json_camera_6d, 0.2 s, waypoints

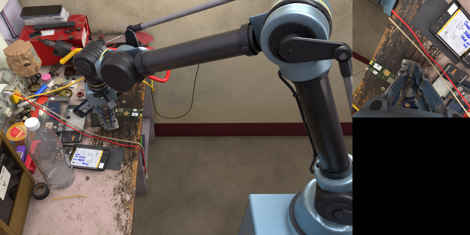R -228 7 1060, 1 66 75, -95 25 -21, 12. Camera 1588, -1 -66 -75
{"arm": {"position": [-0.228, 0.007, 1.060], "rotation": [0.326, 0.710, -0.625, -0.945, 0.248, -0.211], "gripper": 0.012}}

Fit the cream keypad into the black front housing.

{"arm": {"position": [-0.220, 0.004, 1.060], "rotation": [0.325, 0.710, -0.624, -0.946, 0.250, -0.209], "gripper": 0.012}}
